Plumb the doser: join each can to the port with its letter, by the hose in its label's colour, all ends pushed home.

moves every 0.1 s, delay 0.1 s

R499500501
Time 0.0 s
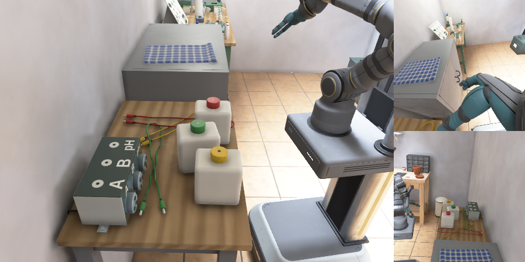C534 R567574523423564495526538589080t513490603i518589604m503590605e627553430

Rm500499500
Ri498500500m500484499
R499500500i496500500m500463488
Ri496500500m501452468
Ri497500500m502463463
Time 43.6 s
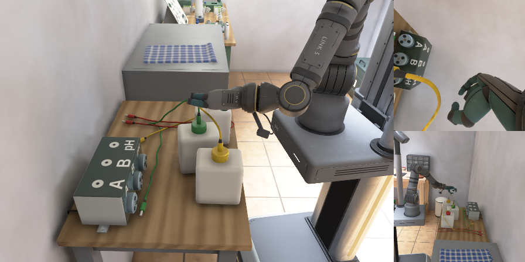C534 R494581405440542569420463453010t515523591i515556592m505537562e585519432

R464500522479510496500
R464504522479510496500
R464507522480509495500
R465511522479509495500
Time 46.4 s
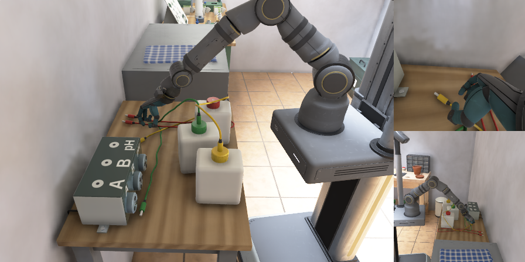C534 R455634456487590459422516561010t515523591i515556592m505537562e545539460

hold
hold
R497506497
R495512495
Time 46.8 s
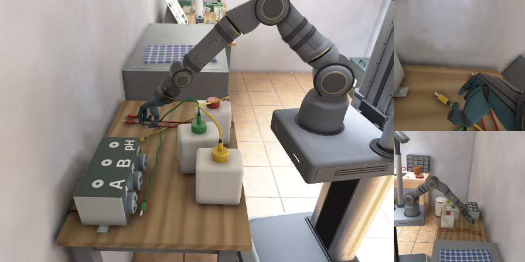C534 R455634455486590459422516561010t515523591i515556592m505537562e545539460

R494519493
R495522494
R497522497
R498520499
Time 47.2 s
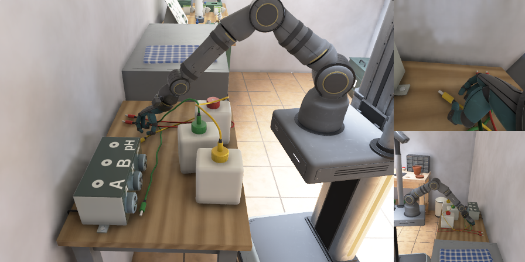C534 R453641453486590459422516560010t515523591i515556592m505537562e541543458

R499516500
R500511500
R500506500
hold
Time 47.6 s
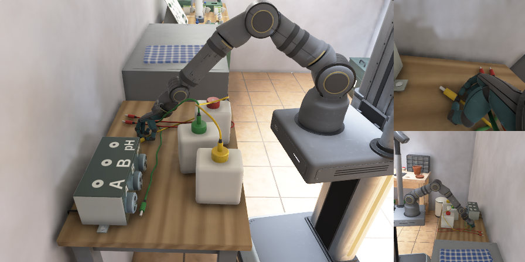C534 R452645453486590459422515561010t515523591i515555591m505537562e538547457

hold
Rt500502500i499499502
Rt500504500i500497502
Rt500504500i500497501
Rt500504500i500496501
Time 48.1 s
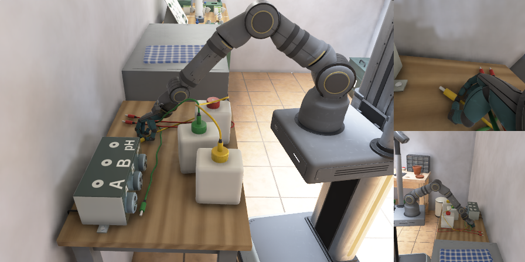C534 R452645453485590459422515561008t515525591i515553591m505537562e538547457

Ri500496501
hold
Rt500502500i500496501
Rt500503500i500496501
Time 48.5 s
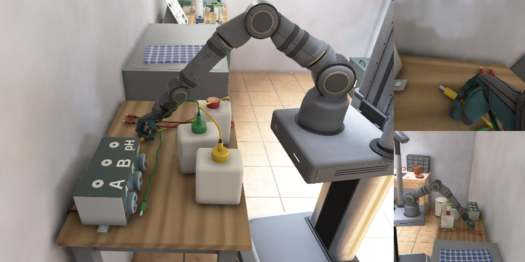C534 R452646453486590459422515561001t515528591i515548591m505537562e538547457

Rt500499499i500501500
Rt501505497i501496498m500499499
Rt501510495i501492496m500500497
Rt501513494i502490495
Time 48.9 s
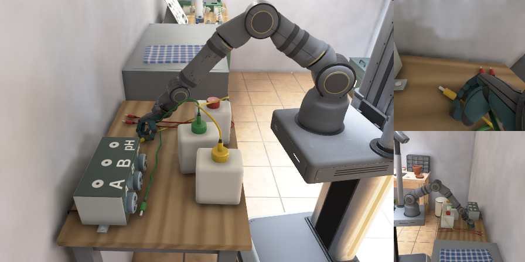C534 R452646453486590459422515561000t515529590i516546590m506537562e538547457

R501501499t501511494m500500497
R501497499m500500497
R501491499
R500482500503498500500t501509495i502492496m500500497
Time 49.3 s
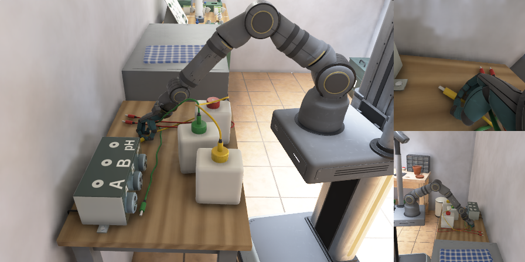C534 R452646453486590459422515561000t515531590i516545590m506537558e538547457

R500476500506496502500t501505497i501495498
R500473499508493503500t500504498i500496499m500500498
R500473499510492504500i501496499m500500498
R500476499509493504500m500500498
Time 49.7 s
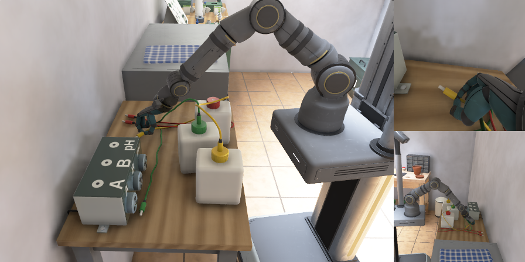C534 R453639453486592464419511558000t515530590i516545591m506537555e541542455

R500481499508495503500
R500489499
R500495500502498500500
hold
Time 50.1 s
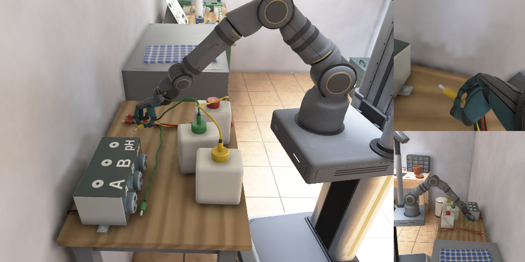C534 R453632453485595472415502553000t515530590i516546591m506537553e544538451

hold
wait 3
R500500500
hold
R501500500
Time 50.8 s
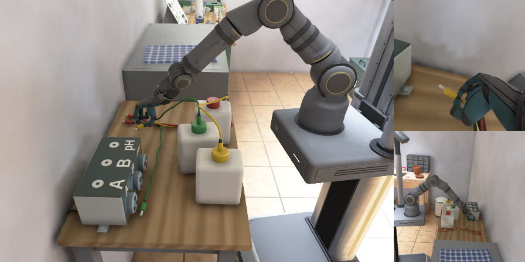C534 R453631453485595472415502552000t515530590i516546591m506537553e544538451

hold
R500500500
hold
hold
R499497498502498502500
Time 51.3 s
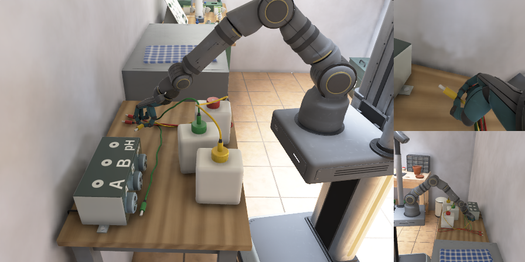C534 R453632453485595472415502552000t515530590i516546591m506537553e544538451

R498494496504495505500
R496489494507492508500
R494486493509489510500
R491483492510487512500
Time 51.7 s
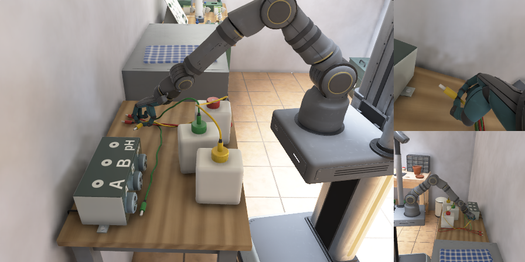C534 R452629451481595476411494546000t515530590i516546591m506537553e545537448

R490482492511486513500
R489481492511486514500e503501472
R489482492512486514500e502503474
R489482491512486513500e501504478
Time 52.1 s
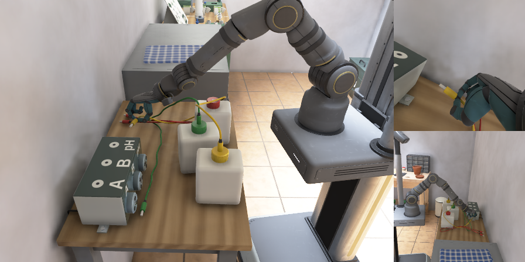C534 R448623449469594485408474528000t515530590i516546591m506537553e546537439

R489482491512485513500e501505483
R489483490511485513500e500505486
R490484490511485514500t501506497i501494497m500501499e499506489
R490484489511486514500t501507497i501493497
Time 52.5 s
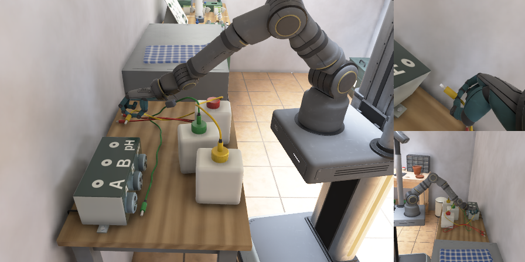C534 R443617446456590492410457506000t515530590i516546591m506537553e547538433

R490484488512486514500t501508496i501492496
R491484487512486514500t501510495i501492495
R491485486511485513500t501511494i500491494
R492486486511485513500t501512494i499490494
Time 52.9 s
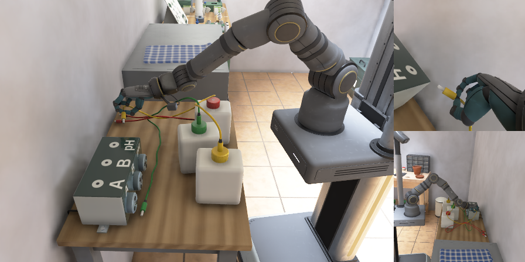C534 R439611441443582496420443483000t515530590i521544591m506538552e546540429

R493487485511485513500i497491495
R493487484512485514500i500490494
R494487483511486514500t502510496i501491495
R494489483511486514500t502507497i501494497
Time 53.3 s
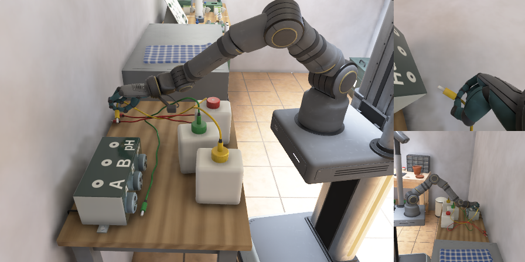C534 R436605435431572495435435460000t514531590i516545591m506538552e545542428

R495489482511485513500t502505498i501495498
R495490482512485513500
R496490481512485513500t501506497
R497492481511486513500
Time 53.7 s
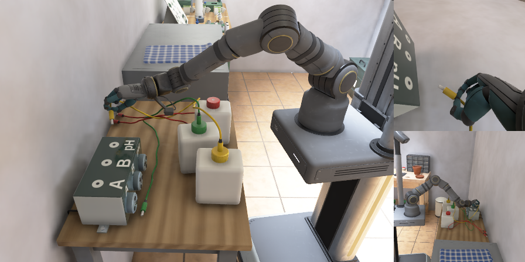C534 R434601429421561492455433441000t515530591i517545592m506538552e543545427

R498493480511485514500
R498494480511485514500
R499495479511485514500
R500496479511485513500
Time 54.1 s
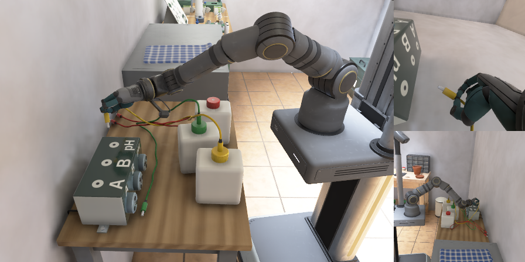C534 R433598421414548484478437425000t514530591i517545592m506538552e540549427

R500497480511486512500
R500498487508491509500
R500499494
hold
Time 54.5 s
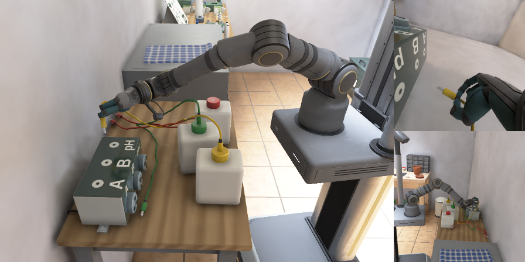C534 R433597414411539477498446416000t514530591i517545592m506538552e538553426

hold
hold
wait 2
R500499501
hold
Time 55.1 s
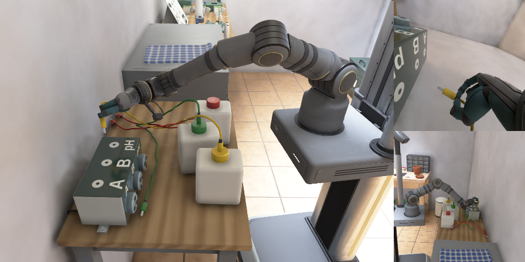C534 R433597414411539477498446416000t514530591i517545592m506538552e538553426

hold
R501500498501497502500e499505497
R502501494503495504500
R503503489506492507500
R503504486509490509500
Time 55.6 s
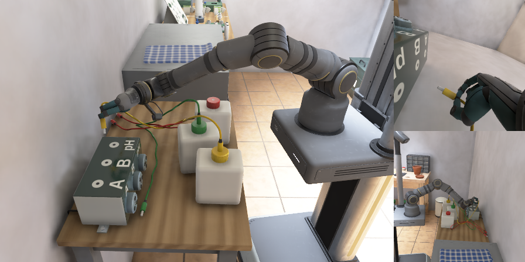C534 R433597413411537474503448415000t514530591i517545592m506538552e538555425

R504505484510488511500
R504506483511487512500
R504506482511487513500
R504505482511487513500
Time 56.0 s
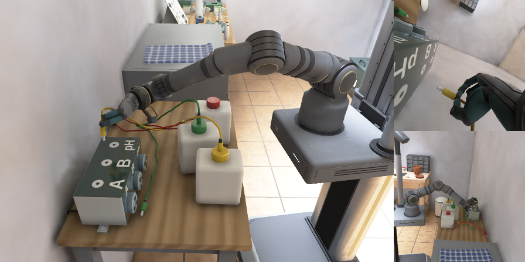C534 R434599407411528465522461411000t514530591i517545592m506538552e536559425

R504506482511486512500
R504506483511486512500
R504507484510487512500
R504507485509489511500
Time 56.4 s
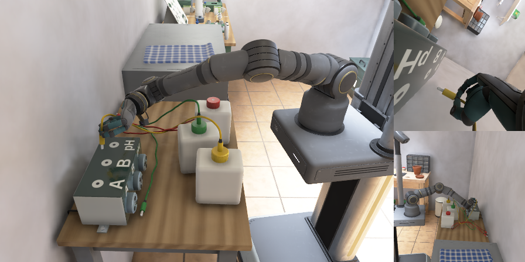C534 R436601400414520454542478412000t514530591i517545592m506538552e534564425

R503506487508490510500
R502505490507491508500
R501505493506493506500
R501504495504495504500
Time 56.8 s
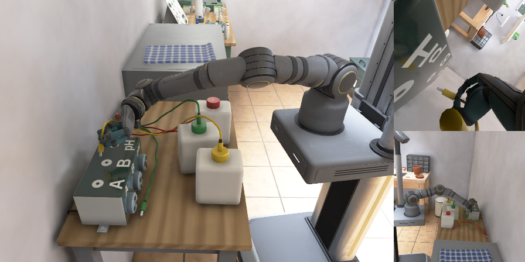C534 R437603395418515445554493416000t514530590i517545592m506538552e532569426

R501503498
R501503500501499501500
hold
hold
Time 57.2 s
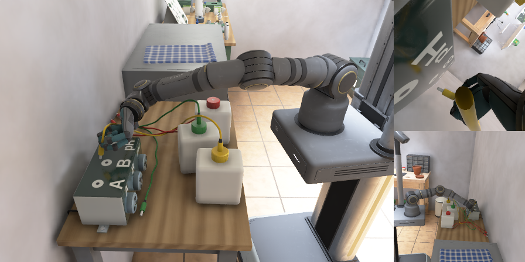C534 R437605394419515443557497418000t514530590i517545592m506538552e532570426

hold
R500500501501501497500
R500500501502502494500
R500501501504503491500
R500502501504503490500
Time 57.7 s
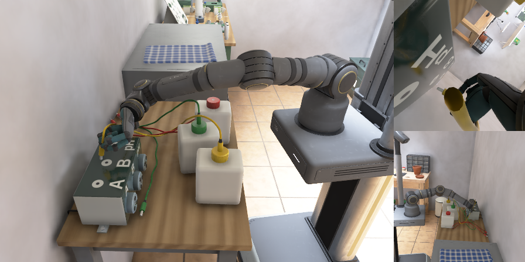C534 R437605394419518444556496418000t514530590i517545592m506538552e532570426

R500502500504504489500
R500502500504503490500
R500501500504503491500
R500501501503502492500
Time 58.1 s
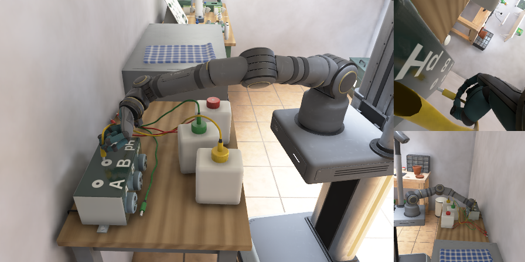C534 R437607394420531448552493415000t514530590i517545592m506538552e533568424

R500501500502502495500
R500501500
R500501500
hold
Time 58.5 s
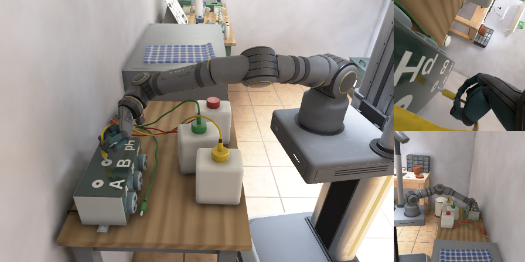C534 R437608394421538451550492414000t514530590i517545592m506538552e533567424

hold
R500501501
R501502500
R501504500
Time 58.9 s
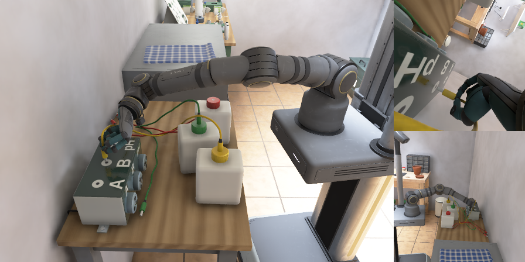C534 R437608394421538451549492413000t514530590i517545592m506538552e533568424

R501506500
R500508501
R500509501
Rt501507497i500494496
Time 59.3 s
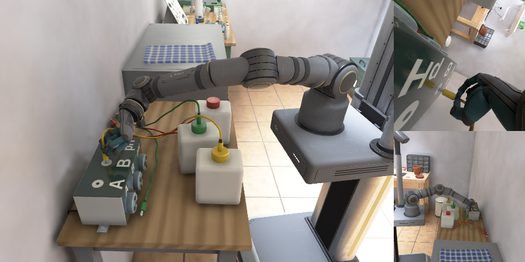C534 R437610394421538451550492414000t514530590i517545592m506538552e533568424

R500506501t501508496i500492495
Rt502508496i501491494
Rt503509496i502490494
Rt503510495i502489493
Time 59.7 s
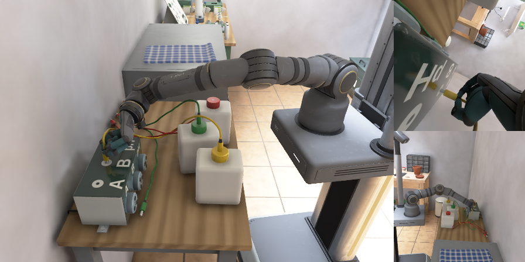C534 R438611394421537451550492414000t513531589i516546592m506538552e533569424

R499504501t503511495i502488492
R499507501
R498510501
R498513502
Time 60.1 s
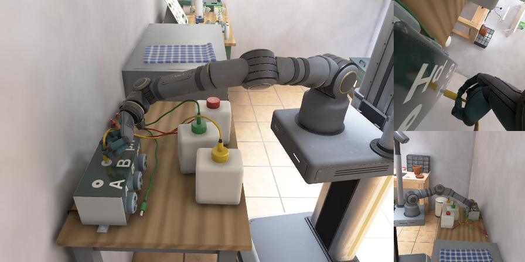C534 R438611393421538451550492414000t513532589i516546592m506538552e533569424

R498513502
R497516503501500499500
R496518503
hold
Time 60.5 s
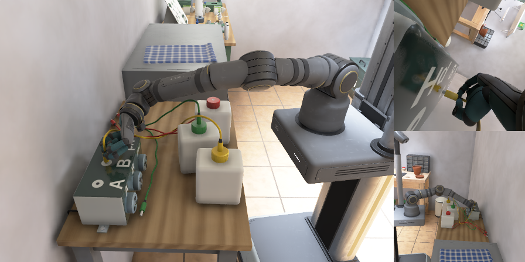C534 R438612393421537450550491414000t511533589i516546592m506538552e532570424

R497517504
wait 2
R496518505
R495520507
R495520508
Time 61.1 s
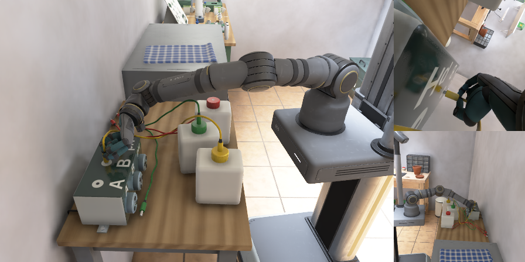C534 R437612393422537450550491414000t510533588i516547592m506538552e532571425

hold
hold
R496515503
R496515502
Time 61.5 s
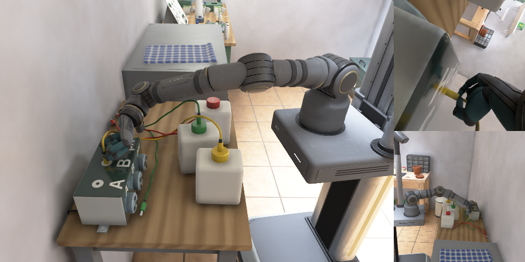C534 R437614394422537450550491414000t511533588i516548592m506538552e531572426

R496515501
R495515500
hold
R496515501
R497515503
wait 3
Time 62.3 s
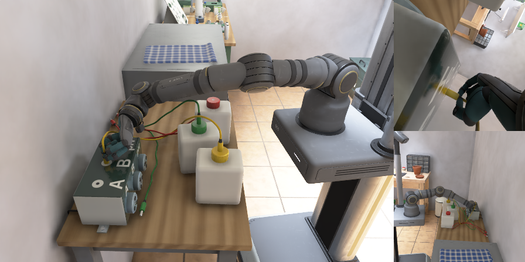C534 R437614394422537450550491414000t511533588i516547592m506538552e531573426

R500505501
R502496500
R502493499t504505498i501491495m500499502
R502493499t502497500i499501498m500498506
Rt501492502i498508499m500499506
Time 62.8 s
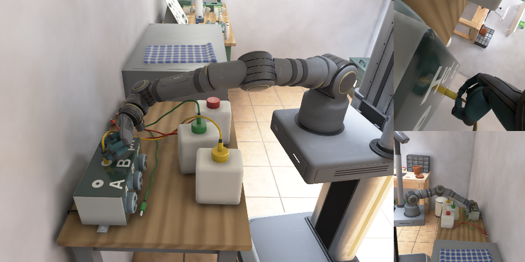C534 R437613394422539451550492414000t513532589i516546592m506538553e532570425

Rt501491502i499510500
R500499501t500492501m500500502
Rt500497500m500500504
Ri500501500
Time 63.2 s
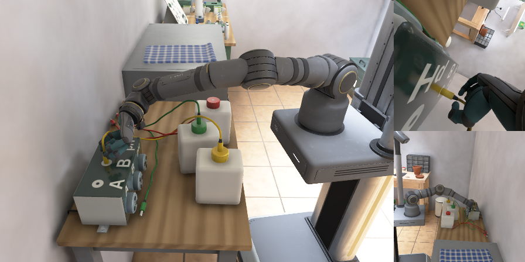C534 R437611393422538451550492414010t515523591i515555592m506537559e533569424

hold
hold
R508498504
R517495509e508487488
